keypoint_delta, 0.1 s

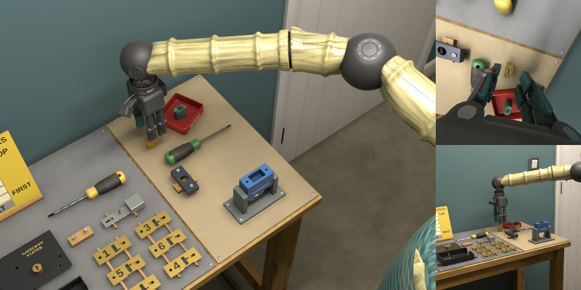R -170 1184 936, 1 100 0, -60 0 80, 40. Camera 1262, 0 80 59, 100 0 0

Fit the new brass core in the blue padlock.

R498513496498501501498500500
